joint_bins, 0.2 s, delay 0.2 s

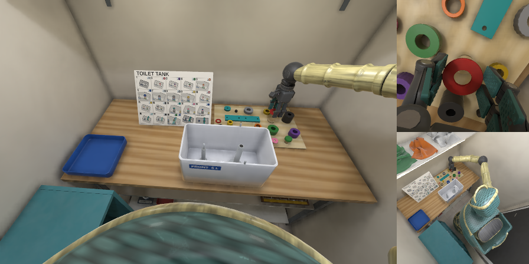R joints 105 31 55 76 109 67 -70, 900 -218 94, 1 -1 -100, 95 32 0, 56. Torso joints 677. Base. Camera 126 19 703, 63 17 -75, 26 -97 0

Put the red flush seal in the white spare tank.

141 131 125 150 129 128 169 102 128 128 128 128
